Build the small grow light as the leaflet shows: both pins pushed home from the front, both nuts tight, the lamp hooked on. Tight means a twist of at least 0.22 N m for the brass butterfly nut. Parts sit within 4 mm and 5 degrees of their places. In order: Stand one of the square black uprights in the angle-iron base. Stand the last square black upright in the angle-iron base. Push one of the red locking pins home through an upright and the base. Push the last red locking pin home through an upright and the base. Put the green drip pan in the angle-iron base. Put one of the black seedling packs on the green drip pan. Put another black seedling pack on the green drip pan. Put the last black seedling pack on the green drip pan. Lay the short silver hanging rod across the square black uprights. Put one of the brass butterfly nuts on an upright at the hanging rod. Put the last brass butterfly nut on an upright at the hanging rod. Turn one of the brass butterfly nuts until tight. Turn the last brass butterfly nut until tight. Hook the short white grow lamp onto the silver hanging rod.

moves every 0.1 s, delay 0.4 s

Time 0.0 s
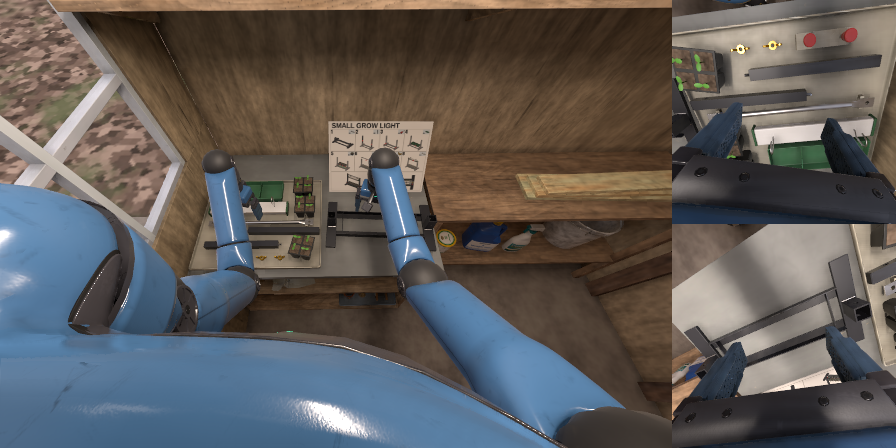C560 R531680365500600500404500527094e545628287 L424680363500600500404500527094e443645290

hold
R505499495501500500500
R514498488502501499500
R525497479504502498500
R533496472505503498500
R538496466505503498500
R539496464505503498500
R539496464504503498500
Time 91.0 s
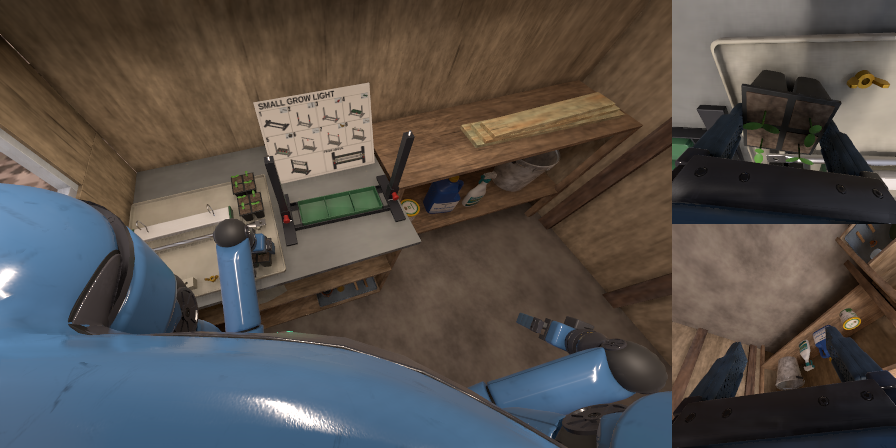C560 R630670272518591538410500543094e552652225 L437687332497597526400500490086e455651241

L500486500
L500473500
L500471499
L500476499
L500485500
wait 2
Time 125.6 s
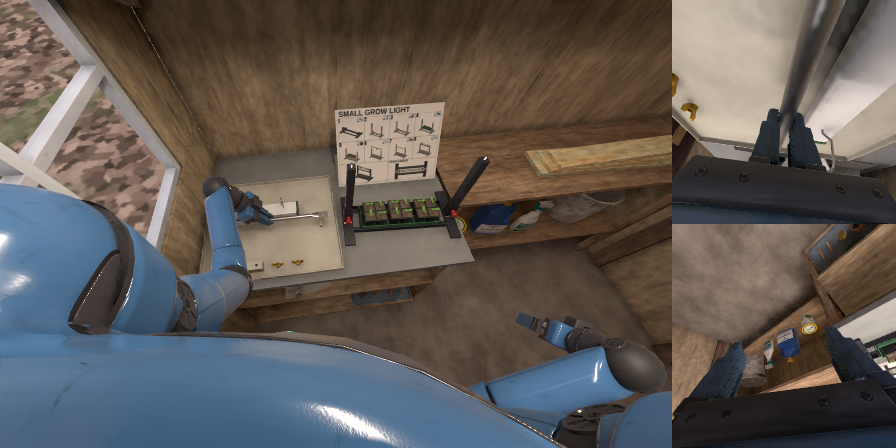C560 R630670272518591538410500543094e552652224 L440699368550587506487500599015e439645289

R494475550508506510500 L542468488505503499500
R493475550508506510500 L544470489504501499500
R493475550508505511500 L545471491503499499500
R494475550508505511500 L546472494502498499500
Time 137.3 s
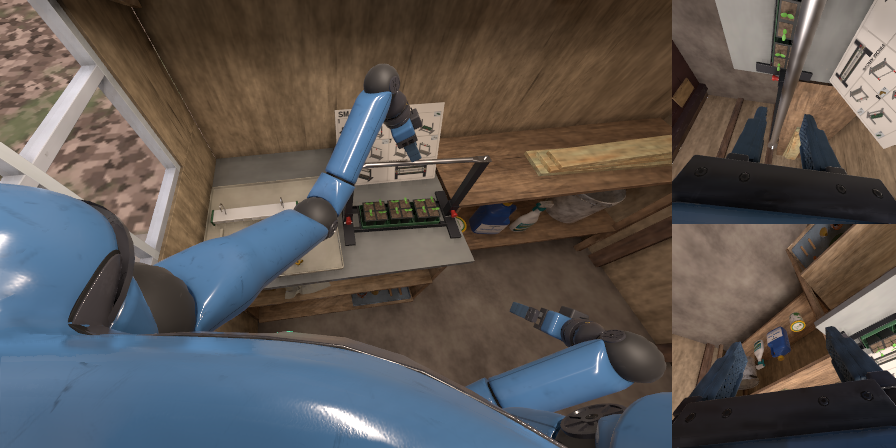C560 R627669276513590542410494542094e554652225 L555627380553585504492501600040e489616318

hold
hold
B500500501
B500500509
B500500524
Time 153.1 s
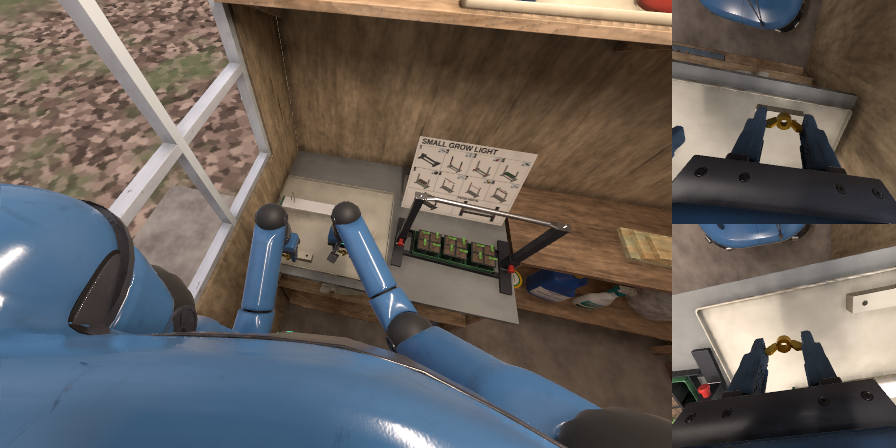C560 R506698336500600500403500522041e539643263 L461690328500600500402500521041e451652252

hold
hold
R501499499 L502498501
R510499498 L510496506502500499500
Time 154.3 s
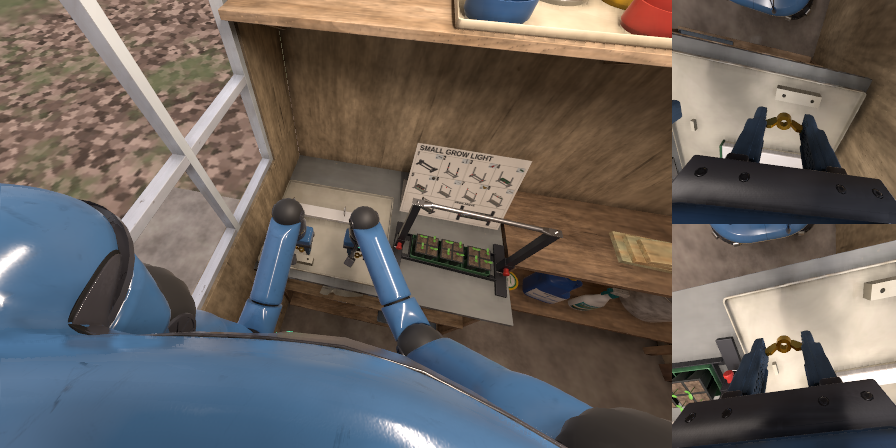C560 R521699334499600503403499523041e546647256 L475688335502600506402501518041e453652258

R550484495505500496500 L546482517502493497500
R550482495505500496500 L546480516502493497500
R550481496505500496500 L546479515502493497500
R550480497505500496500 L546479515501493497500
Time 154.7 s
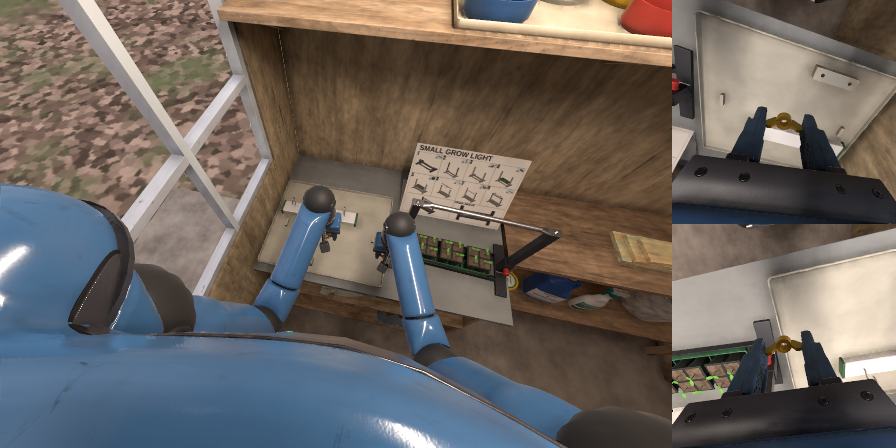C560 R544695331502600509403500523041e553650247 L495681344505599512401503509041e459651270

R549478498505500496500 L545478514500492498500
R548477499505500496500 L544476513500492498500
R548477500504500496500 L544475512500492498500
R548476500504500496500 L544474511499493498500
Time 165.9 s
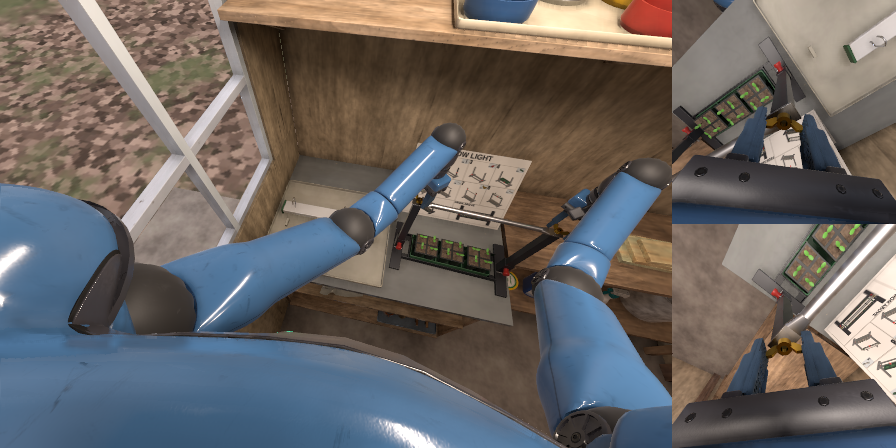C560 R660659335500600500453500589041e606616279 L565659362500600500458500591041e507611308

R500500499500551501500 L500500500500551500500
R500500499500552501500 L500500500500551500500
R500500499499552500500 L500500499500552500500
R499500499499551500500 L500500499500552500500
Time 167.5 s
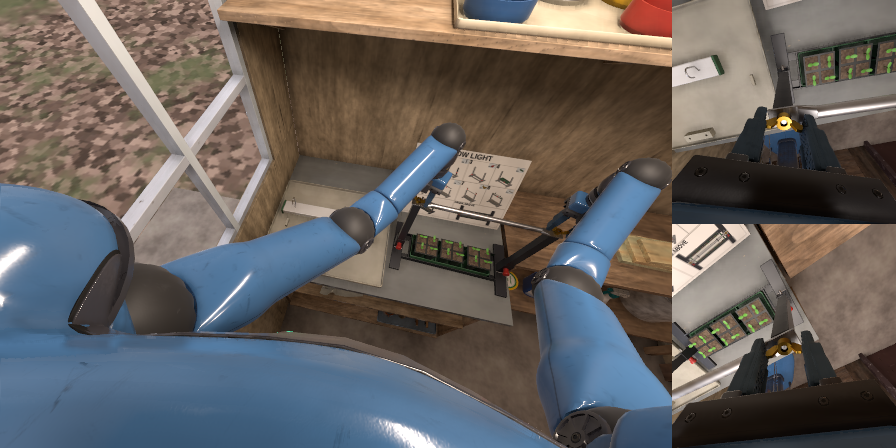C560 R660659335500600500583500444041e606616279 L564659362500600500581500441041e507611308

L500499500
hold
R500499499500496500500 L499499500500497500500
R500499499500478500500 L499500500500478500500
R500500500500459500500 L500500500500458500500
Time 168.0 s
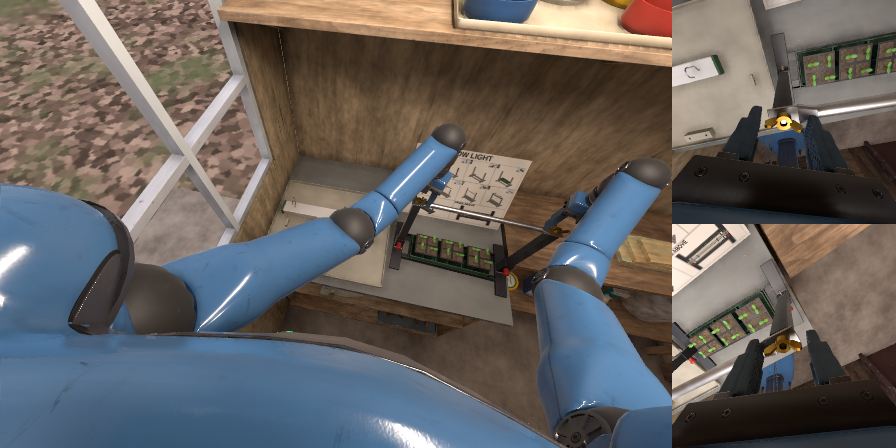C560 R660659335500600500583500444052e606616279 L564659362500600500581500441052e507611308

R499500500500451500500 L500500500500450500500
R499499500500450500500 L500499500500449500500
R500499500500449500500 L500499500500449500500
R500500500500449500500 L500500499500449500500
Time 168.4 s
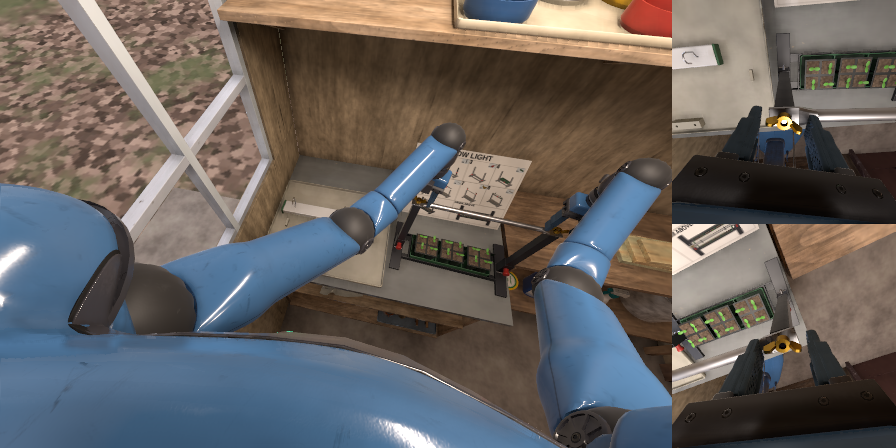C560 R660659335500600500594500465052e606616278 L564659362500600500592500461052e507611308

R500500499500449500500 L500500499500449500500
R500500499500449500500 L500500500500449500500
R500499500500449500500 L499499500500449500500
R500499500500449500500 L499499500500449500500
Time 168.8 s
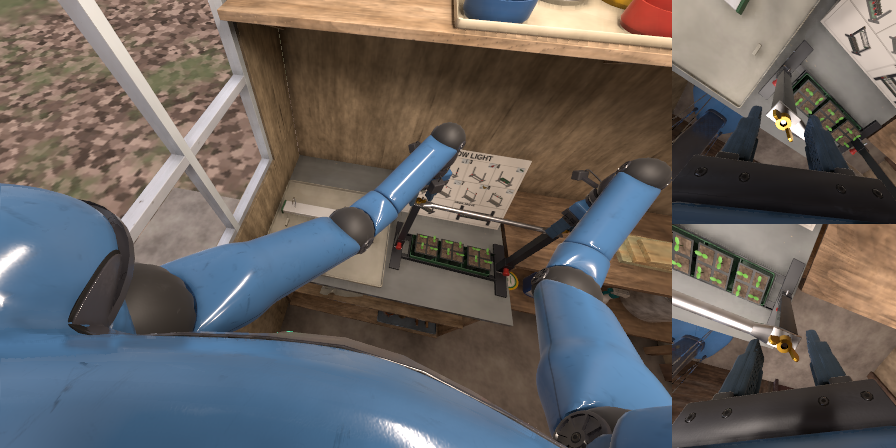C560 R660659335500600500591500541052e606616278 L564659362500600500593500538052e507611308

R499499500500449500500 L500500500500449500500
R499500499499449500500 L500500499500448500500
R500500499499449500500 L500500499500448500500
R500499500500450500500 L500500500500449500500
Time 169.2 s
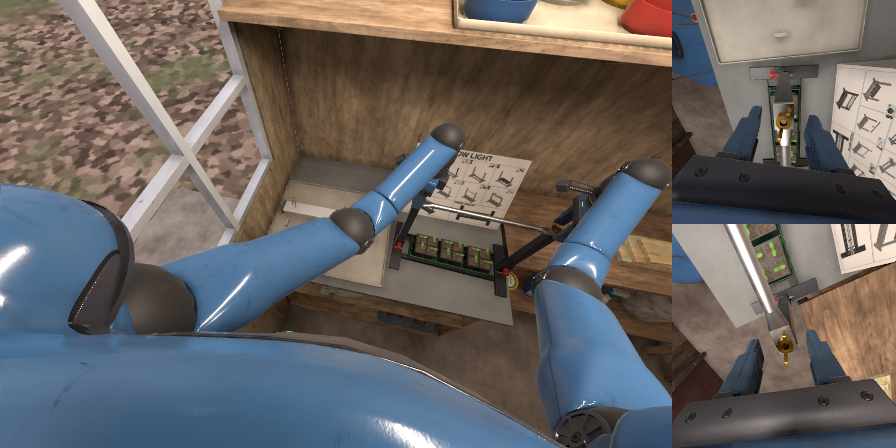C560 R660659335500600500535500594052e606616278 L564659362500600500539500592052e507611308

R500499500500449500500 L500499500500449500500
R500500500500453500500 L499499500500453500500
R500500500500471500500 L499500500500471500500
R500500500500490500500 L500500500500490500500
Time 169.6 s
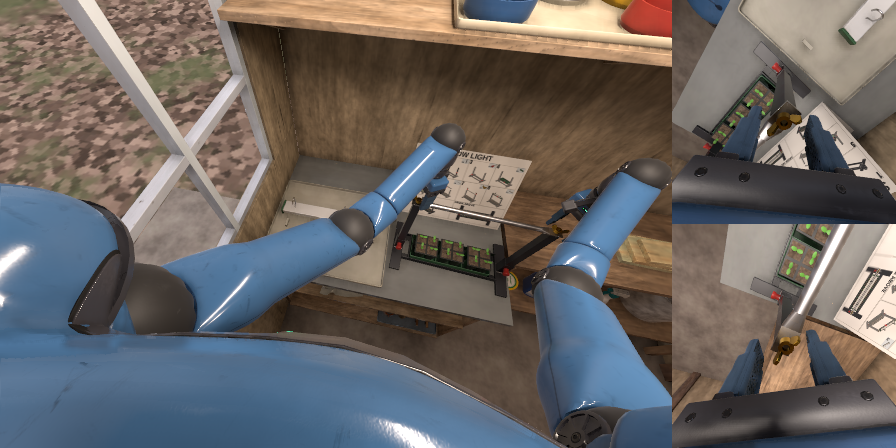C560 R660659335500600500459500591052e606616278 L564659362500600500461500592052e507611307

hold
R499499499500500500460 L500499499500500500460
R499499499500501500460 L499500499500500500460
R500500500500501500460 L499500500500500500460
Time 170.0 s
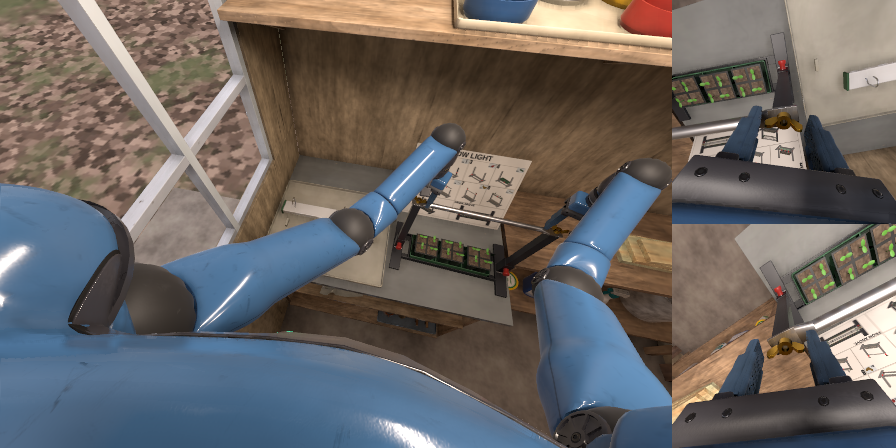C560 R660659335500600500417500556052e606616278 L564659362500600500419500558052e507611308

R500500500500500500500
R500499500500500500460
L500500500500500500460
R500499500500503500500 L500500499500504500490
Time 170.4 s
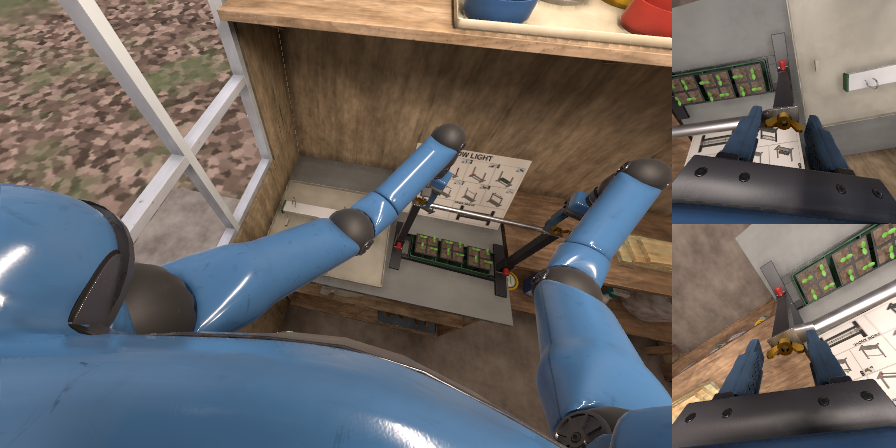C560 R660659335500600500417500556046e606616278 L564659362500600500418500558052e507611307

R500499500500521500500 L500500499500522500490
R499499499500541500500 L500500500500541500490
R499499499500550500500 L500500500500550500500
R500499500500551500500 L500500500500551500500
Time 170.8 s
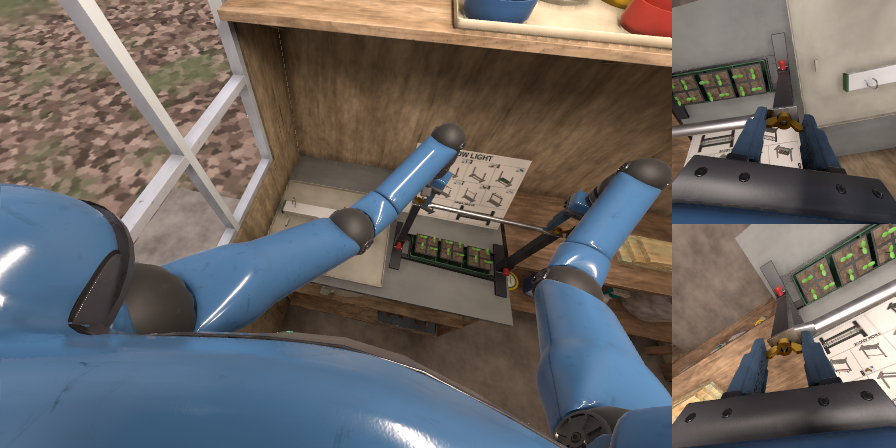C560 R660659335500600500418500557041e606616279 L564659362500600500419500558041e507611308

R500499500500551500500 L499500500500551500500
R500499499500551500500 L499500500500552500500
R500499499500551500500 L500500500500552500500
R500499499500551500500 L500500499500551500500
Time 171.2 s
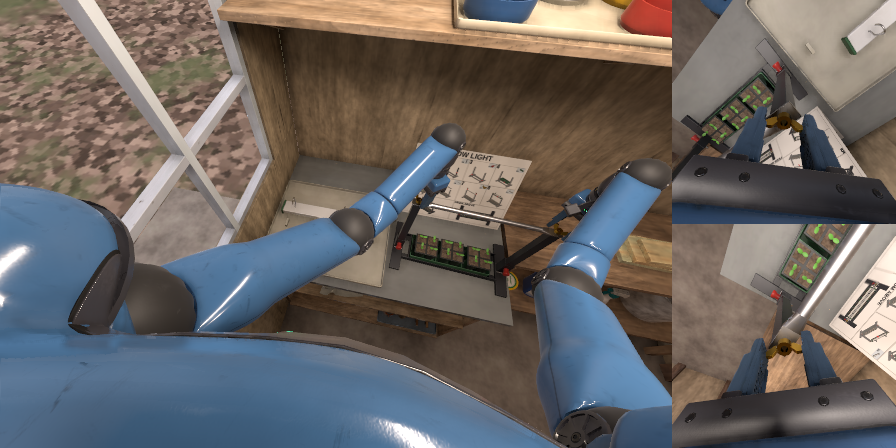C560 R660659335500600500465500594041e606616278 L564659362500600500468500595041e507611308

R500499499499551500500 L499500499500551500500
R499500499499551500500 L499500499500552500500
R499500499500551500500 L500500500500552500500
R499500499500551500500 L500500500500551500500
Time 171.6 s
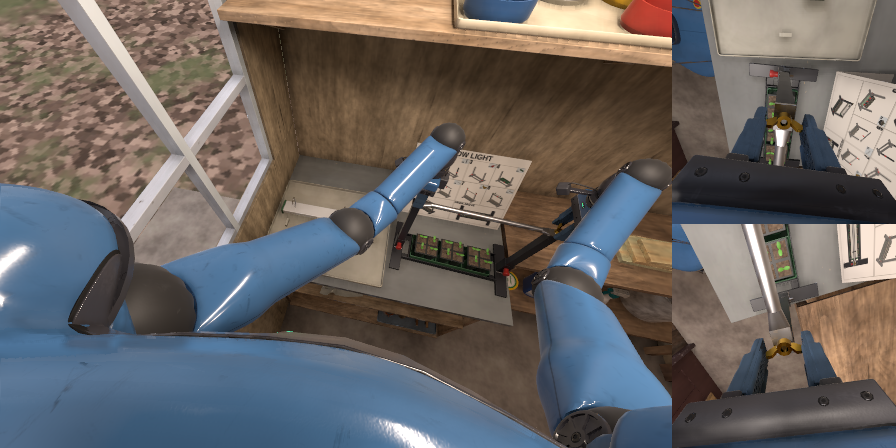C560 R660659335500600501542499591041e606616278 L564659362500600500545500590041e507611308

R500500500500551501500 L500500500500551500500
R500500500500551501500 L500500500500551500500
R499500500500551500500 L500500500500551500500
R499500500500547500500 L500500500500548500500
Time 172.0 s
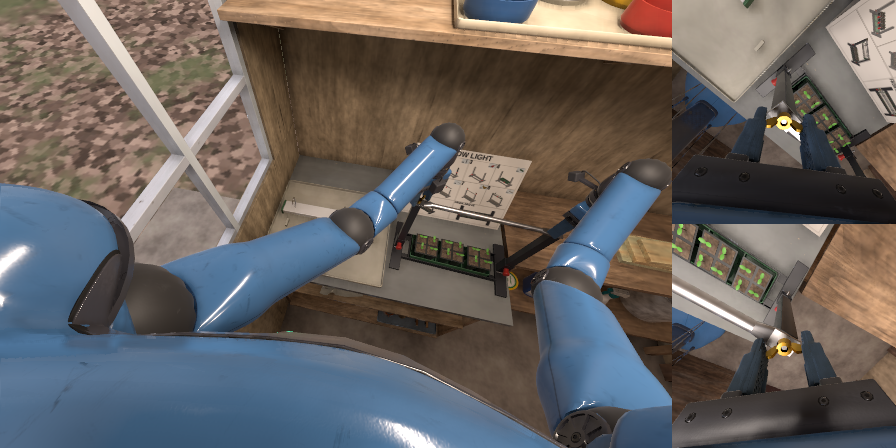C560 R660659335500600501594499535041e606616278 L564659362500600500595500531041e507611308

R499500500500529500500 L500500500500530500500
hold
R500500500500502500500
hold
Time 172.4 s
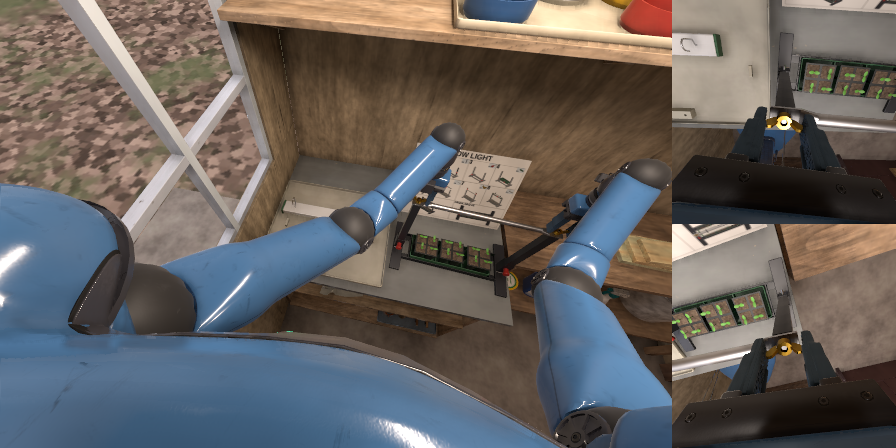C560 R660659335500600500591500459041e606616278 L564659362500600499590500456041e507611308

hold
R499500500500500500515 L500500500501500500514
R499500500500500500511 L499500500501500500511
hold
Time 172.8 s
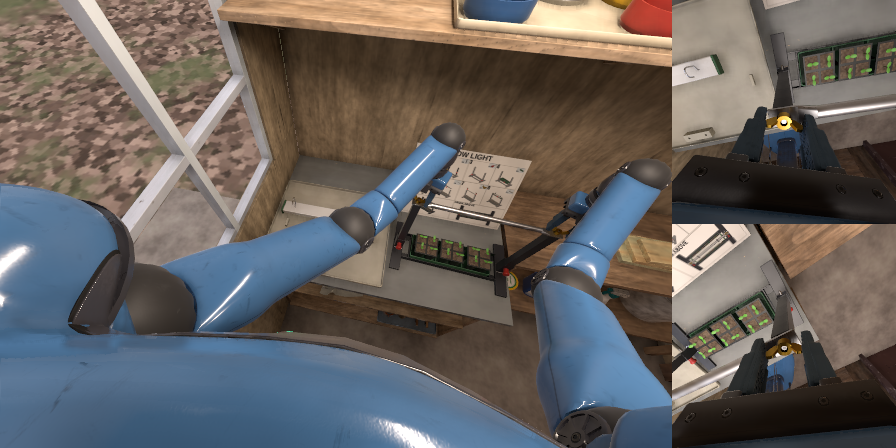C560 R660659335500600500583500444041e606616278 L565659362500600499581500441041e507611308

hold
R500499500
hold
R500499499500496500500 L500499499500497500500
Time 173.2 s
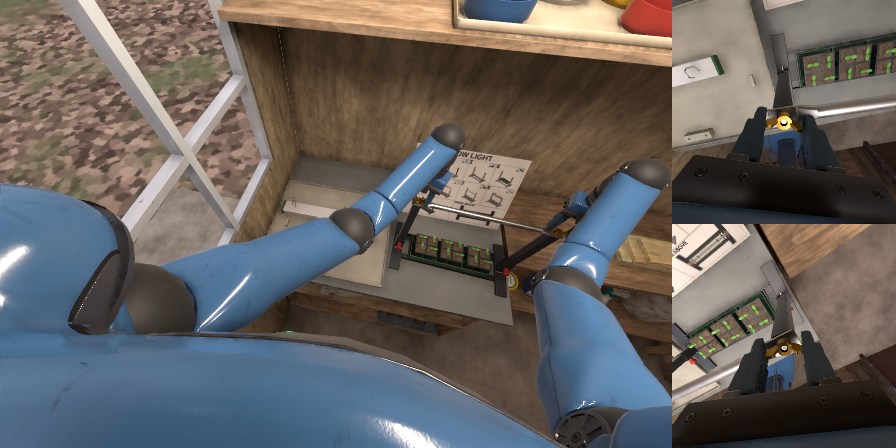C560 R660659335500600500583500444046e606616278 L564659362500600500581500441043e507611308

R500499499500478500500 L500499499500479500500
R500500499500459500500 L500500499500459500500
R500500500500450500500 L500500500500450500500
R500500500500449500500 L500500500500449500500
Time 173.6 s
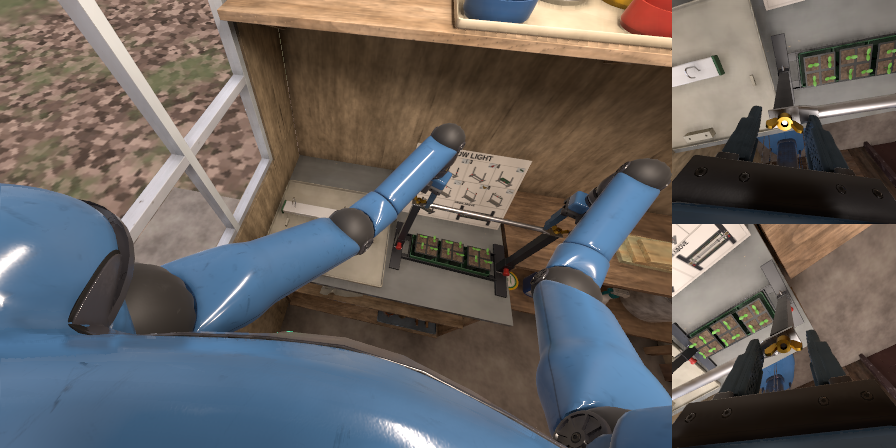C560 R660659335500600500583500445052e606616278 L564659362500600500581500441052e507611308

R500499500500449500500 L500499500500449500500
R500499500500449500500 L500500500500449500500
R500499500500449500500 L500500500500449500500
R500500499500449500500 L499499500500449500500
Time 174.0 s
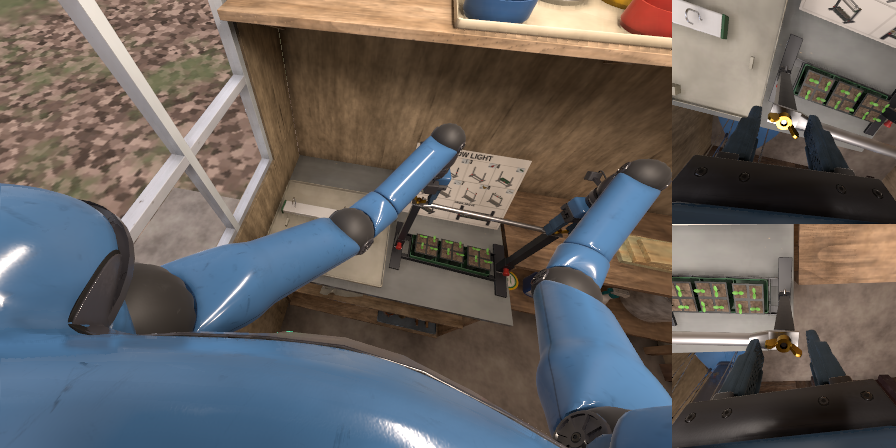C560 R660659335500600500600500504052e606616278 L564659362500600500600500499052e507611308

R500500499500449500500 L499499500500449500500
R499500500500449500500 L500500499500449500500
R499499500500449500500 L500500499500449500500
R500499500500449500500 L500500500500449500500
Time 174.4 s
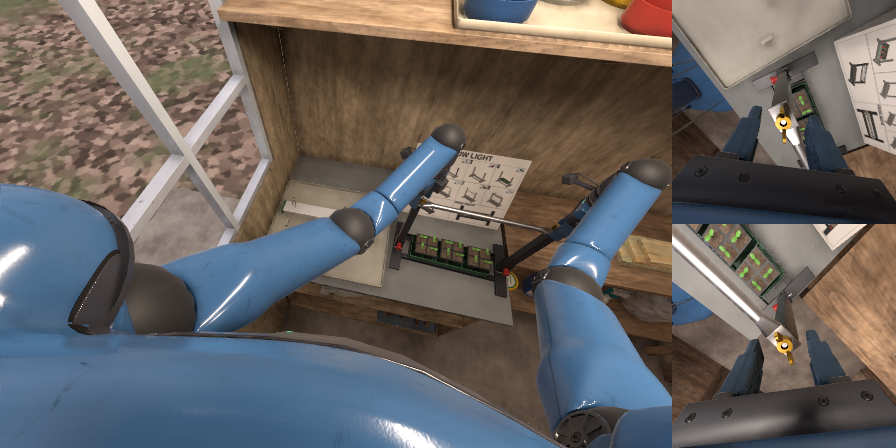C560 R660659335500600500568500573052e606616278 L565659362500600500571500570052e507611308

R500499500500449499500 L500500500500449500500
R500500500500449499500 L500499500500449500500
R500500499499448500500 L499499500500449500500
R500499499499452500500 L499499500500453500500
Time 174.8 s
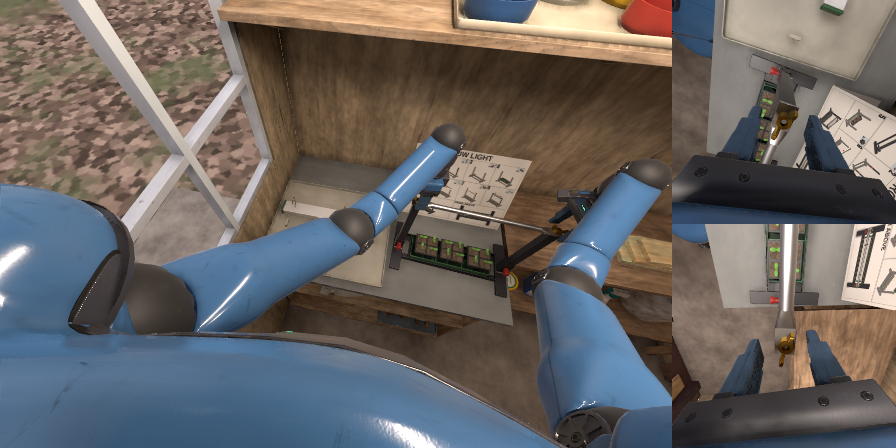C560 R660659335499600500496500600052e606616278 L564659362500600500501500600052e507611308

R499499500500471500500 L500500500500471500500
R499500500500490500500
hold
R500500500500500500460 L500499499500500499460
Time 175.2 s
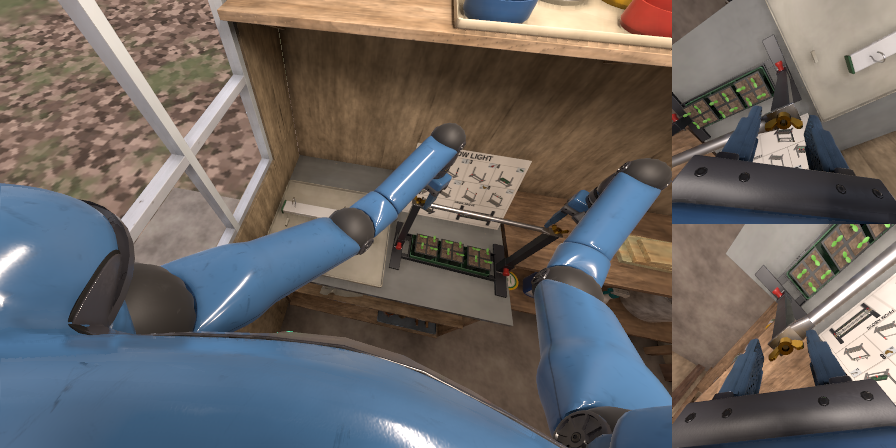C560 R660659335500600500426500568052e606616278 L564659362500600500430500572052e507611308

R500499500500500500460 L500499499500500500460
R500499500500501500460 L499500500500500500460
L500500500500500500460
R500500499500500500460 L500500500500500500490
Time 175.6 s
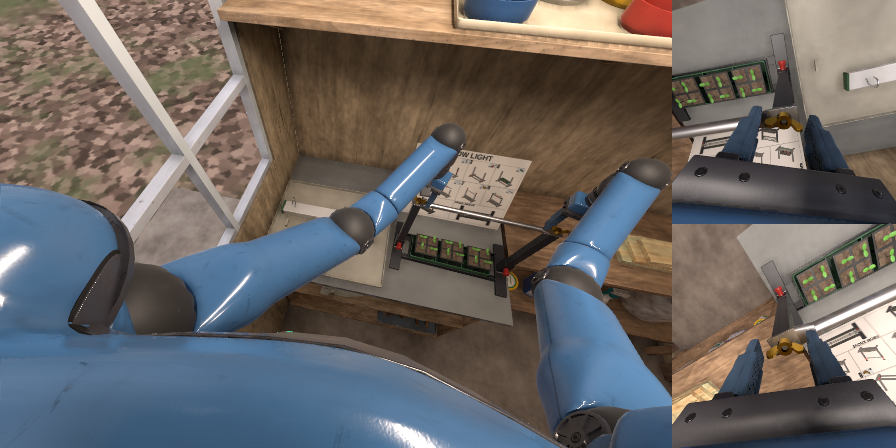C560 R660659335500600500416500554052e606616278 L565659362500600500419500559052e507611308

R500500499500500500490 L500500499500500500490
R499500500500503500490 L499500500500504500490
R499500500500522500490 L499500500500522500500
R500500500500541500500 L500500500500541500500
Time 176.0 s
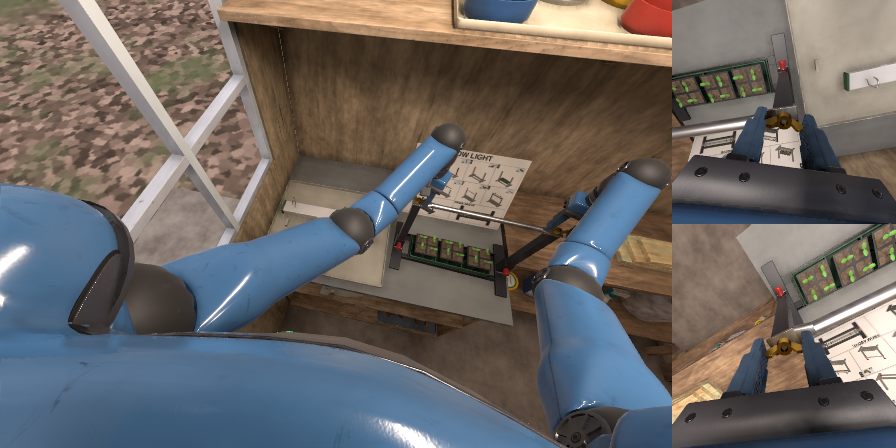C560 R660659335500600500416500555041e606616279 L565659362500600500419500559041e507611308

R500500500500549500500 L500500500500549500500
R500500499500551500500 L500500500500551500500
R500500499500552500500 L500500500500552500500
R500500500500552500500 L500500500500551500500
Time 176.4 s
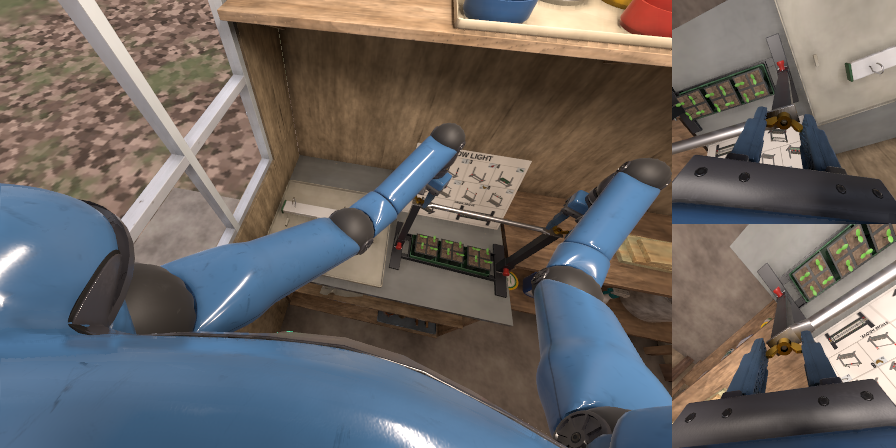C560 R660659335500600500431500573041e606616279 L564659362500600500435500576041e507611308

R500500500500551500500 L499500500500551500500
R500500499500551500500 L499500500500551500500
R500500499500551500500 L500500500500551500500
R500500499499552500500 L500500500500551500500
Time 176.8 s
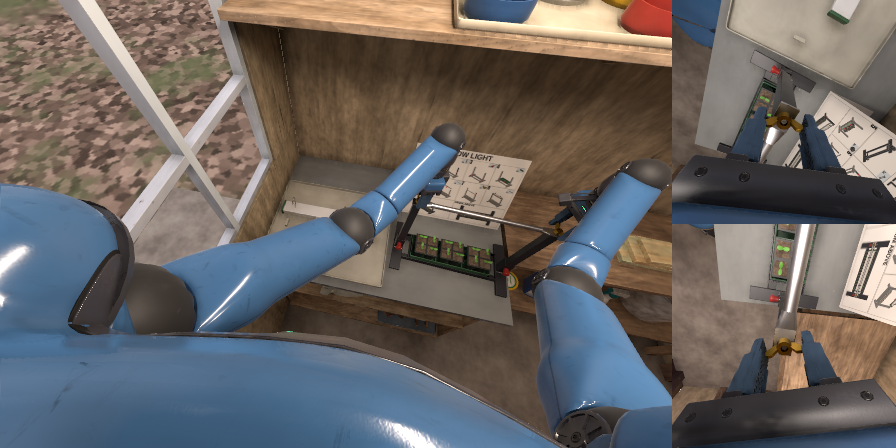C560 R660659335500600500502500600041e606616278 L565659362500600500508500600041e507611308

R499500499499552500500 L500500499500551500500
R499500500500551500500 L500500500500552500500
R499500500500551501500 L500500500500551500500
R500500500500551501500 L500500500500551500500
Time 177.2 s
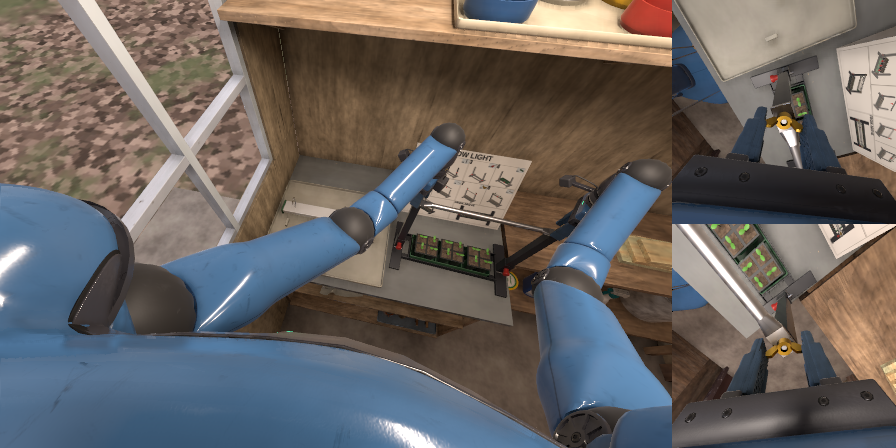C560 R660659335500600501572500569041e606616278 L564659362500600500576500565041e507611308

R500500499500551500500 L500500500500551500500
R499500499500548500500 L500500500500548500500
R499500500500530500500 L500500500500529500500
L500500500500510500500
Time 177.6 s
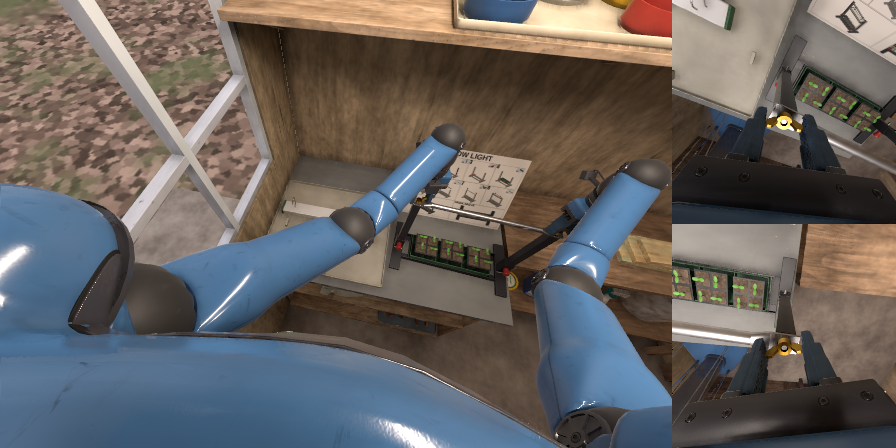C560 R660659335500600500600500497041e606616279 L564659362500600500600500493041e507611308

hold
hold
R500500500500500500515 L500500500500500500514
R500500500500500500511 L500500500500500500511
